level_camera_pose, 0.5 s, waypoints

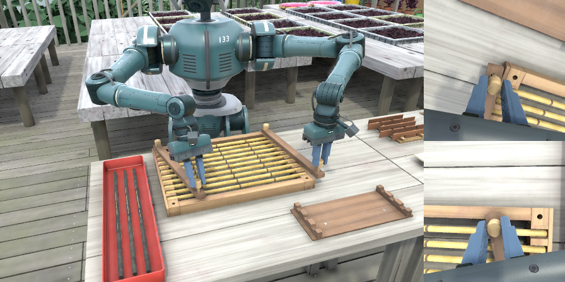R -53 547 766, 17 93 -33, -87 -1 -48, 20. L 306 544 852, 0 100 -1, -93 -1 -38, 20. Base. Camera 1429, -1 48 88, 100 2 0
R487637441517593467413499452020 L576636463500600499407499462020 B500500500

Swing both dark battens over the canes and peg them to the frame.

R484637440511595472410497456000 L575636462501600498407500464000
